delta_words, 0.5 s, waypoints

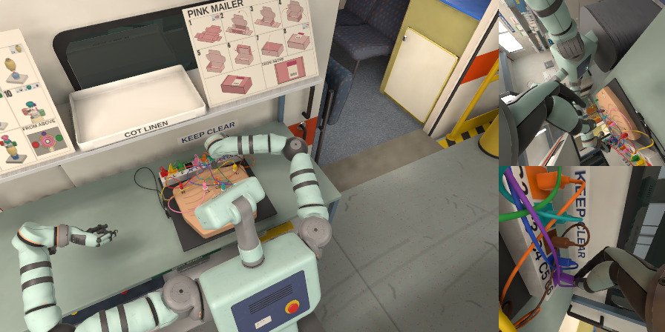R -86 1005 976, 59 73 35, -48 -3 88, 0, tips 11 35 104, 14 44 106, 6 37 54. L -451 898 505, 41 51 75, -88 0 48, 16, tips 13 -19 104, 13 -60 106, 5 -36 62. Base. Camera 1096, -1 76 65, 100 2 0

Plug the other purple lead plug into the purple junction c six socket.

R right 1 down 6 away 1 tipaway 0 open 1t502507497i501491497m500500501 L away 1 tipaway 0 close 1t500500500i500500500m500500500 B500500500
